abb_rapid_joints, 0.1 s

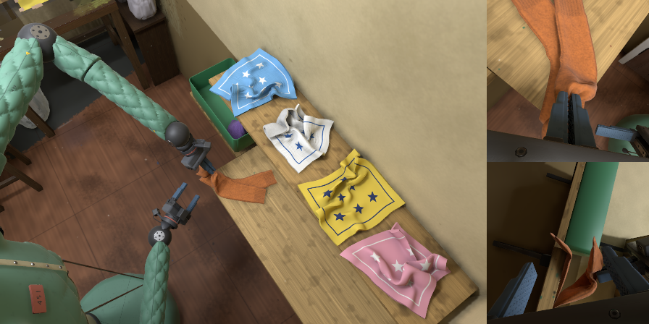R joints 4 12 -54 104 111 29 137, 604 182 775, 89 46 0, -23 45 87, 80. L joints 91 53 -122 114 -104 27 2, 710 180 862, 26 -51 -82, -89 -46 0, 3. Torso joints 743. Base. Camera 525 -362 2079, 23 37 -90, 83 -55 -2
T_ROB_R: MoveAbsJ [3.6,11.8,-54.2,104.0,110.9,29.0,137.3], vmax, fine, tool0;
T_ROB_R: g_MoveTo 79.9;
T_ROB_L: MoveAbsJ [91.2,53.1,-121.5,113.5,-104.2,27.1,1.5], vmax, fine, tool0;
T_ROB_L: g_MoveTo 3.3;
Set_torso [743.2];
Set_base [0.0,0.0,0.0];

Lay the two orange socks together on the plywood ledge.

T_ROB_L: MoveAbsJ [90.6,52.7,-121.4,113.1,-104.8,26.8,1.9], vmax, fine, tool0;
T_ROB_L: g_MoveTo 0.2;
Set_base [0.1,-0.1,0.0];
